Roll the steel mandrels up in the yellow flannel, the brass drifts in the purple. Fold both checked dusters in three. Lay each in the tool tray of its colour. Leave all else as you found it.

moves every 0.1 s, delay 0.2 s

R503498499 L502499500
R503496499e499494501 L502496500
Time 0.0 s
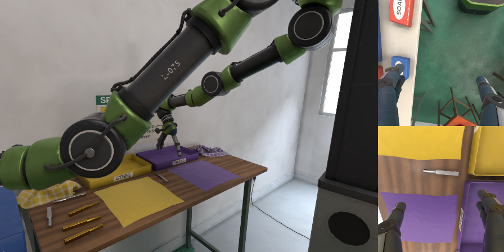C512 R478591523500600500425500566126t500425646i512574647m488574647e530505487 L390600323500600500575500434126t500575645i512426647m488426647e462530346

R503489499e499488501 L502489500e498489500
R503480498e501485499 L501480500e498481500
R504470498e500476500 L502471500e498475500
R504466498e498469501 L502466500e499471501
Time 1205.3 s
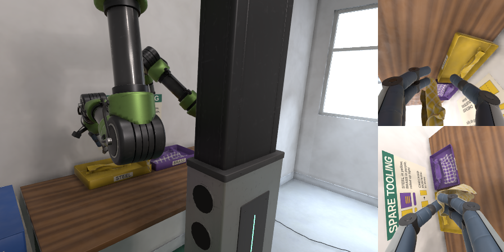C512 R454521508503580560551550430000t500496645i512503646m488504648e532535457 L416570467507589546422476557033t500525645i512475646m488475646e475531360

L508496505513502513500t500488496i500509498m500509498
L508497505513503513500t500497499i500502499m500502499
L508496506513504513500t500503501i500500501m500500501
L509496506513505513500t500506502
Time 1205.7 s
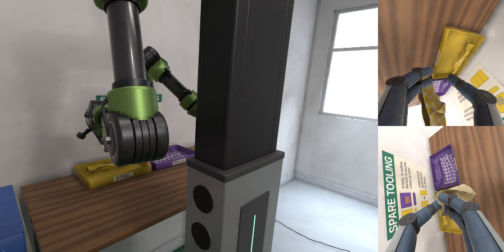C512 R454521508503580560551550430000t500496645i512503646m488504648e532535457 L417569469495582558427458554020t500517643i512480645m488481645e477528353

L509496506513505512500
L509497506513506512500
L508497506513507511500
L509497506513508511500
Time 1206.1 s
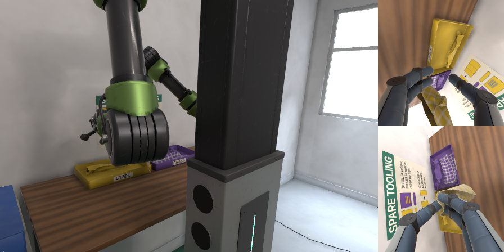C512 R454521508503580560551550430000t500496645i512503646m488504648e532535457 L420567471488571569437441550028t500523645i512478647m488478647e477527348

L509497507513508510500
L509497507513508510500
L508497507513509510500
L508497507513510509500
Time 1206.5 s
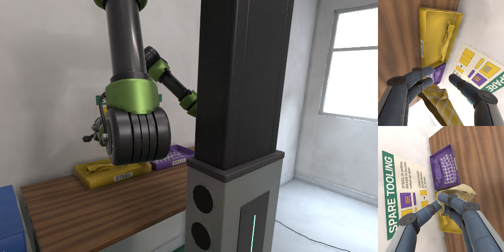C512 R454521508503580560551550430000t500496645i512503646m488504648e532535457 L422566474487559579448428546028t500523645i512478647m488478647e478526347

L508497508513510509500
L509497509512511509500
L509497509512512509500
L508497509512513508500
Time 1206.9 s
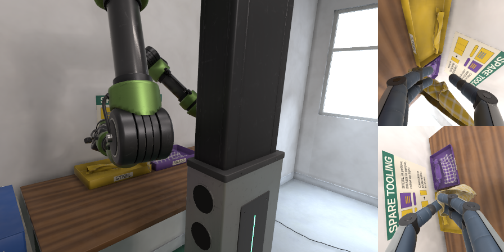C512 R454521508503580560551550430000t500496645i512503646m488504648e532535457 L425565477492545589462416539028t500523645i512478647m488478647e479527350

L508498509511513508500
L509498509511514508500
L509498509510515508500
L509497510510517508500
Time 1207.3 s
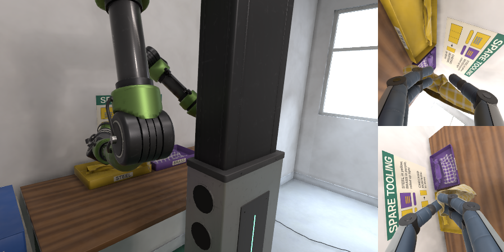C512 R454521508503580560551550430000t500496645i512503646m488504648e532535457 L427564480501533594475409532028t500523645i512478647m488478647e478529356

L508497510509518508500
L508497511509519508500
L508498511508520508500
L508497511507521508500
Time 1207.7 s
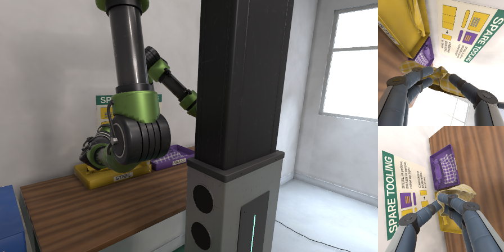C512 R454521508503580560551550430000t500496645i512503646m488504648e532535457 L430563483515524596487404526028t500523645i512478647m488478647e475532364

L507497511506522508500
L507497510505522508500
L506498509504521507500
L505498507503517505500
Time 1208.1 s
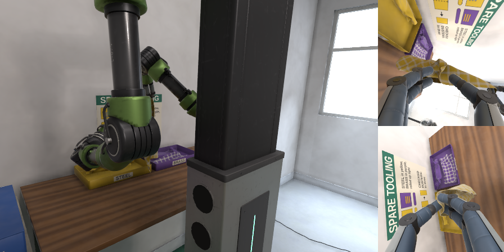C512 R454521508503580560551550430000t500496645i512503646m488504648e532535457 L432562486535519592501402520028t500523645i512478647m488478647e467534374

L504498505502513504500
L503498503
hold
hold
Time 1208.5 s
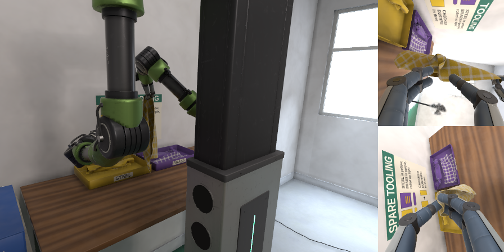C512 R454521508503580560551550430000t500496645i512503646m488504648e532535457 L434562488548519586509402517028t500523645i512478647m488478647e461535381

L502499499500501500500
hold
hold
hold
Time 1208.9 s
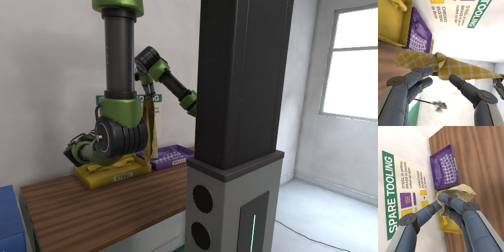C512 R454521508503580560551550430000t500496645i512503646m488504648e532535457 L434562488550519585509402516028t500523645i512478647m488478647e461535381

L502500502i500502499m500502499
L503501503t500494498i500506498m500506498
L505501506t500497501i500504500m500504500
L507502507t500496499i500503499m500503499
L508502509t500489496i500509497m500509497
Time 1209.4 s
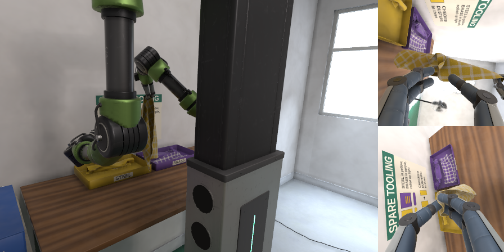C512 R454521508503580560551550430000t500496645i512503646m488504648e532535457 L435562489550519585509402516021t500520645i512482646m488482646e460535382

L508503509t500498500i500501500m500502500
L508503509t500495499i500504500m500504500
L507503509t500506503i500496502m500495502
L507502508
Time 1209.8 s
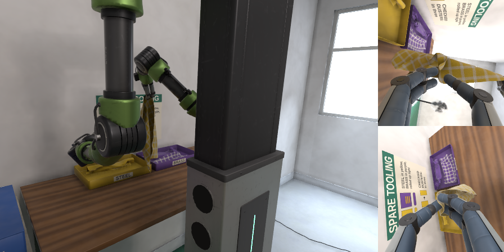C512 R454521508503580560551550430000t500496645i512503646m488504648e532535457 L437563493550519585509402516011t500514644i512486645m488486645e460535382

L506502507i500496501
L505501506
L504501504
hold
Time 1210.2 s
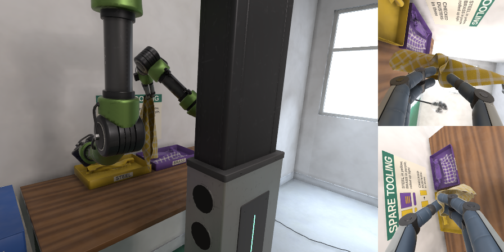C512 R454521508503580560551550430000t500496645i512503646m488504648e532535457 L439564495550519585509402516020t500519646i512482646m488482646e459535383

hold
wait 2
Lt500494500i500505500m500505500
L500499498
Lt500494500m500505500
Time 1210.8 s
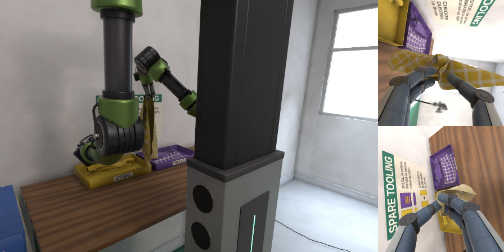C512 R454521508503580560551550430000t500496645i512503646m488504648e532535457 L439564495550519585509402516018t500518646i512483646m488483647e459535383

Lt500494500i500505500m500505500
Lt500494500i500505500m500505500
Lt500494500i500505500m500505500
Lt500495500i500505500m500505500
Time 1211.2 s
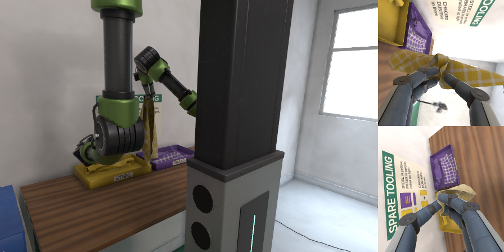C512 R454521508503580560551550430000t500496645i512503646m488504648e532535457 L439564495550519585509402516004t500510646i512489647m488489647e459535383

Lt500494500i500505500m500505500
Lt500494500i500505500m500505500
Li500506499m500506499
Lt500497499i500507500m500508499
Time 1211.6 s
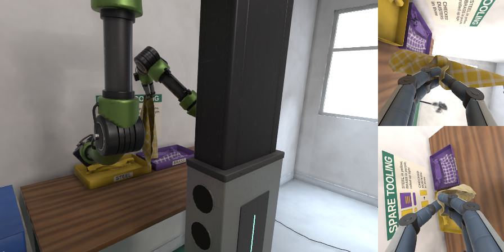C512 R454521508503580560551550430000t500496645i512503646m488504648e532535457 L439564495550519585509402516000t500506647i512493647m488492647e459535383

Lt500491496i500506498m500507497
Lt500481490i500513493m500515493
Lt500472483i500520488m500521488
Lt500471482i500522488m500523488
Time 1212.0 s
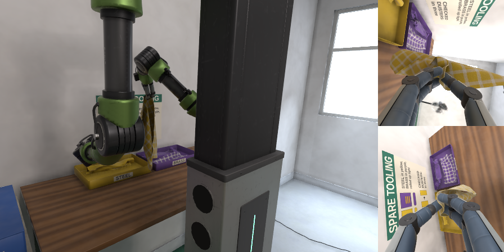C512 R454521508503580560551550430000t500496645i512503646m488504648e532535457 L439564495550519585509402516000t500506648i512495648m488494648e459535383

hold
hold
hold
hold
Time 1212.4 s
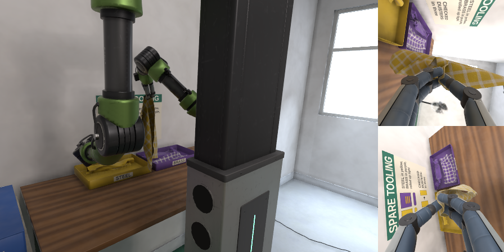C512 R454521508503580560551550430000t500496645i512503646m488504648e532535457 L439564495550519585509402516000t500503646i512495647m488495647e459535383

hold
hold
hold
hold
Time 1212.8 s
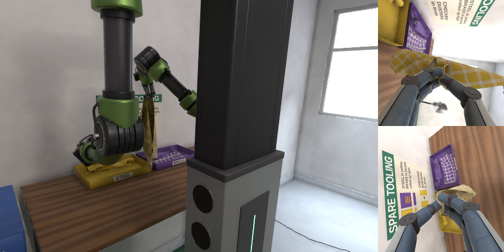C512 R454521508503580560551550430000t500496645i512503646m488504648e532535457 L439564495550519585509402516000t500503646i512495647m488495647e459535383

hold
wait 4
R501500499500499500500 L500499498499496500500
R501500499499499501500 L499499496498492499500
R502501499497498502500 L498498493497486498500
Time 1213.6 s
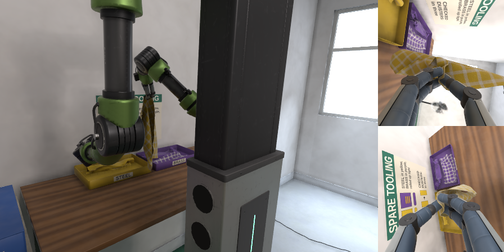C512 R454521508503580560552550430000t500496645i512503646m488504648e532535457 L439564495549519585509402517000t500503646i512495647m488495647e459535383

R502502499496498502500 L496497491495482498500
R502503500495497502500 L495495490494480497500
R502504500495497502500 L494495490493480497500t500474483
R501504500495497503500 L494494490493481497500
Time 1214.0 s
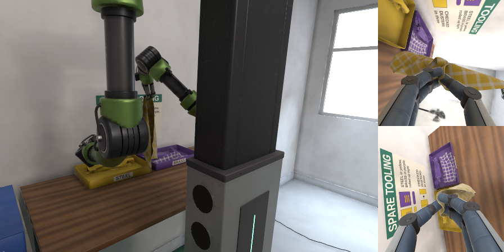C512 R454522508501582558552549430000t500496645i512503646m488504648e533535457 L438564494537522590505402521000t500503646i512495647m488495647e465535375

R501504500495497503500 L494494490492481497500
R501504500495498503500 L493494490492482496500
R502504500495498502500 L494493490492483496500
R502504499495498502500 L494493490492484496500
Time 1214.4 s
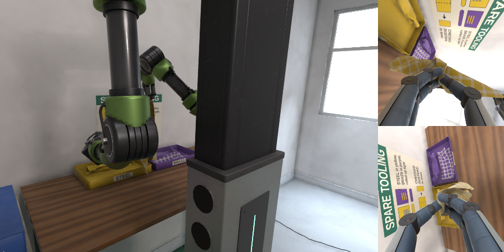C512 R454523509496585552553546429000t500496645i512503646m488504648e535535457 L434562490516530594495405531000t500503646i512495647m488495647e471533365

R502504500495497502500 L494493490491485496500
R501505499495497503500 L494493491491486496500
R501505500495497503500 L493492491491487496500
R501505500495498503500 L494491491490487496500
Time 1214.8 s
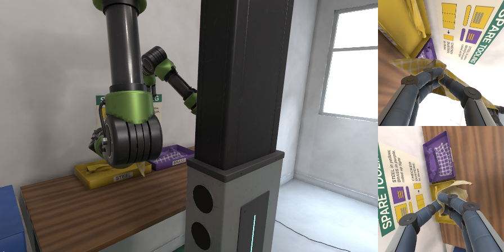C512 R455525508493588548554544428000t500496645i512503646m488504648e536535457 L432560488504537593486408537000t500503646i512495647m488495647e473530357

R502504500495498502500 L493490491490488496500
R501505500495498502500 L493489492490488496500
R501505500495498502500 L493489492490488496500i500521489
R501505500495498502500 L492488492490489495500
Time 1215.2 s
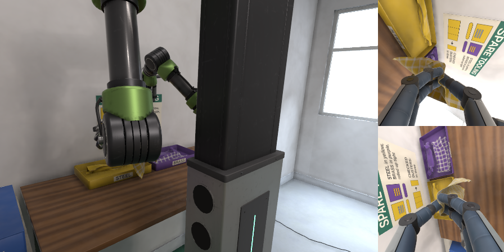C512 R454527508489590542554541427000t500496645i512503646m488504648e538535457 L429558485492548587475414545000t500503646i512495647m488496647e474529352

R502505500495497503500 L493488492490490495500
R502505500495497503500 L493487492490490494500
R502505500495498503500 L493487492490490494500
R501505500494498502500 L493487493490490494500
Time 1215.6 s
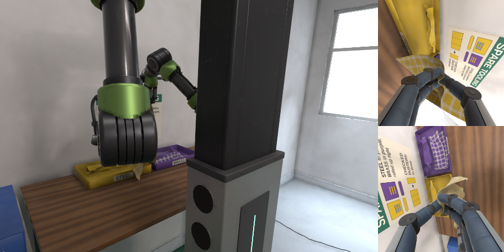C512 R455529509486592538555539426000t500496645i512503646m488504648e540535457 L427555483486557581467420550000t500503646i512496647m488496647e472528349

R501505500494498502500 L493487493490491494500
R501505500494498502500 L494487494490492493500
R501505500495498502500 L494487495490493493500
R501506500495498502500 L495488496489493493500
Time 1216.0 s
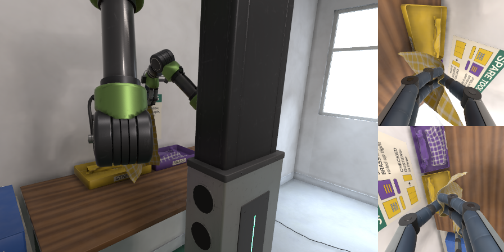C512 R455530509483593531556535425000t500496645i512503646m488504648e541535457 L424551481482567572456429555000t500503646i512496647m488496647e471528350

R502506500495498502500 L496488496489493493500
R502506500495498502500 L496488496489494492500
R502506500495498502500 L497487496489495492500
R501506500495498502500 L496488496489495492500
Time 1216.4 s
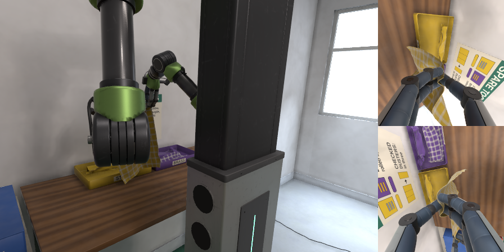C512 R455532509480595526557532424000t500496645i512503647m488504648e542535456 L422548479482576562447439559000t500503646i512496647m488496647e469530354

R501506500494498502500 L497488496489496492500
R501506500494498502500 L497488497489496491500
R501506500494498502500 L497488497489497491500
R501506500495497502500 L497488497489498491500
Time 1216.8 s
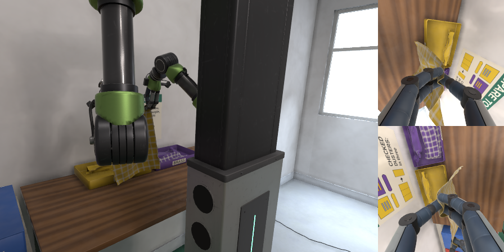C512 R455535509477596519558529423000t500496645i512503647m488504648e543535456 L421544478487585551438453563000t500503646i512496647m488496647e467532362

R502506500495498502500 L497488497488499491500
R502506500495498502500 L498489498489499492500
R502505500495498501500 L499490499490500493500
R501504500 L500492499492500495500
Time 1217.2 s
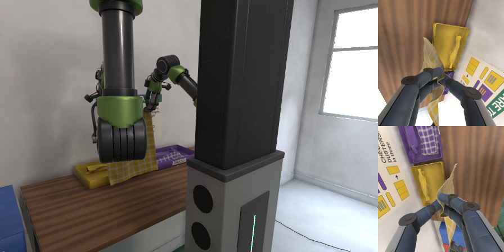C512 R455537509475596513559526423000t500496645i512503647m488504648e543535455 L420541477494591541433466566000t500503646i512496647m488496647e463534372

R501503499498499501500 L500494499494501496500
hold
hold
L501499499499500499500
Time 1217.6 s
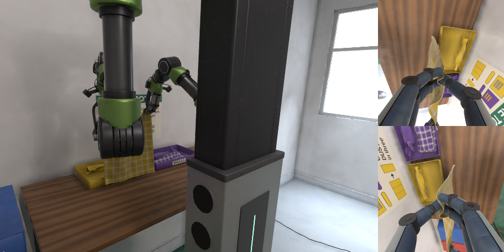C512 R455538509474596509560524423000t500496645i512503647m488504648e544535455 L419539477499594533432475569000t500503646i512496647m488496647e461535379

L501499499
hold
hold
hold
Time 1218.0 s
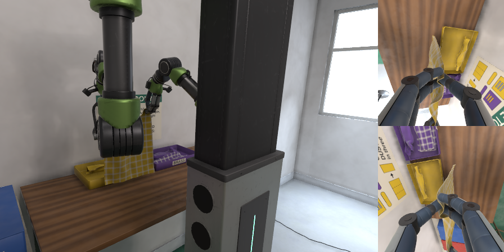C512 R455538509474596509560524423000t500496645i512503647m488504648e544535455 L420539477500595532432477569000t500503646i512496647m488496647e461535379

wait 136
R500500501499500499500 L499500500
R499500503 L497500502499500500500
R498501506500499498500 L495501504498500501500
R496502508500499497500 L493501506497500501500
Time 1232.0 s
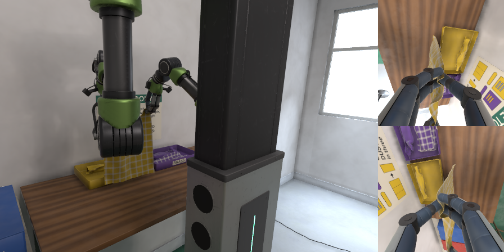C512 R455538509474596509560523423000t500496645i512503647m488504648e543535456 L419539477500595532432477569000t500503646i512496647m488496647e460535380

R495503509500499497500 L492502506497501501500
R495503509500500497500 L492503506497501500500
R495504509500500497500 L492503507497500500500
R494503509 L492503507
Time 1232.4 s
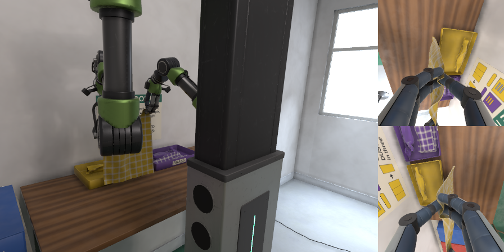C512 R453540512477597508561521424000t500496645i512503647m488504648e540535457 L417540479499596528432479570000t500503646i512496647m488496647e459535384

R494503508500500498500 L492503507498500499500
R494504508499500498500 L492504507498500499500
R494504507 L494504506
R495504506499500499500 L495504506499500499500
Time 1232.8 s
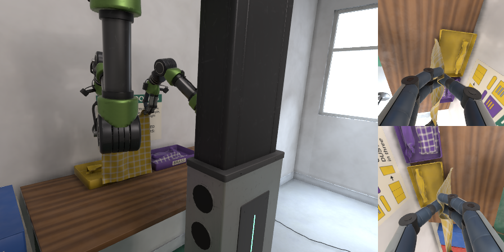C512 R452541515479598508561519424000t500496645i512503647m488504648e537535459 L414541481500596526432481571000t500503646i512496647m488496647e457535388

R496503504499500499500 L496503504499500499500
R498501503 L497502502
R499500501499500500500 L499501501500500499500
hold
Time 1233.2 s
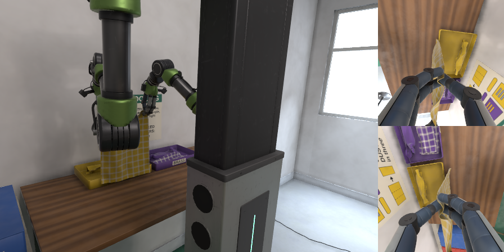C512 R450542517481598507562517423000t500496645i512503647m488504648e534535461 L412542484501597525432483571000t500503646i512496647m488496647e456535390

hold
hold
hold
hold
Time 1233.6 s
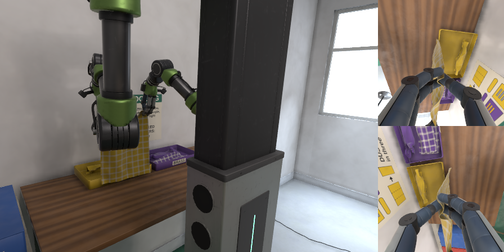C512 R449542517481598506562517423000t500496645i512503647m488504648e534535461 L412542484502597525432483571000t500503646i512496647m488496647e456535390

hold
hold
hold
hold
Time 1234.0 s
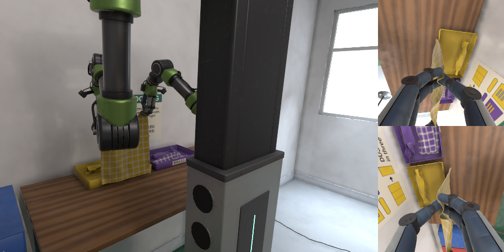C512 R449542517481598506562517423000t500496645i512503647m488504648e534535461 L412542484502597525432483571000t500503646i512496647m488496647e456535390

hold
hold
hold
hold
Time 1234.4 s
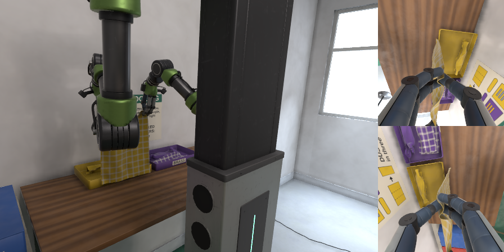C512 R449542517481598506562517423000t500496645i512503647m488504648e534535461 L412542484502597525432483571000t500503646i512496647m488496647e456535390

hold
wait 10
R498499502 L498499501
R495500506 L495499505499500500500
R491500511499500499500 L490499509499500499500
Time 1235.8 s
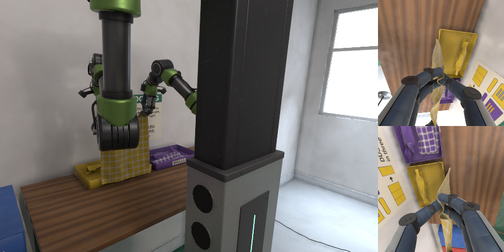C512 R449542518481598506562517423000t500496645i512503647m488504648e534535461 L412542484502597525432483571000t500503646i512496647m488496647e456535390

R488501514 L487500513
R486501516499499499500 L485501515499500499500
R486501516499499499500 L484501516499500499500
R486501516499500499500 L485502515498500499500
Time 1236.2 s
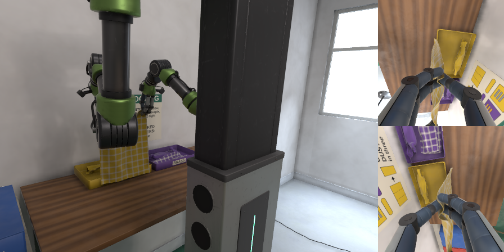C512 R446543522482598505562516423000t500496645i512503647m488504648e530534464 L408542488502597524432484571000t500503646i512496647m488496647e453534395

R487501516499500499500 L485502514
R487503515498500499500 L486503514498500498500
R487505515498500498500 L486505514
R487508515 L486508514498500498500
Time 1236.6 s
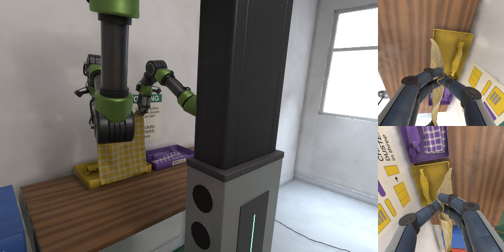C512 R441544528483599503562513423000t500496645i512503647m488504648e524533468 L403544493504598522431487572000t500503646i512496647m488496647e449533401

R486511515498500498500 L486511514
R487513514 L487513514498500498500
R488514513498500499500 L488514513
R490515511499500498500 L489514512499500498500
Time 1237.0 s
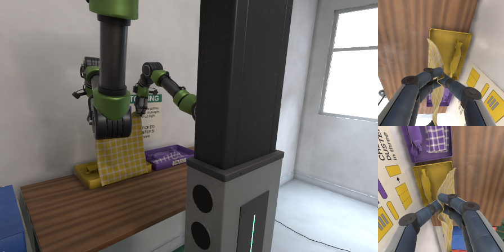C512 R436547533485599501563510423000t500496645i512503647m488504648e519531472 L398547498506598519431490572000t500503646i512496647m488496647e446531406

R491515510499500498500 L491515510499500499500
R491516509499500499500 L491516509499500499500
R492518509498500499500 L492518508498500499500
R493519508 L493519507
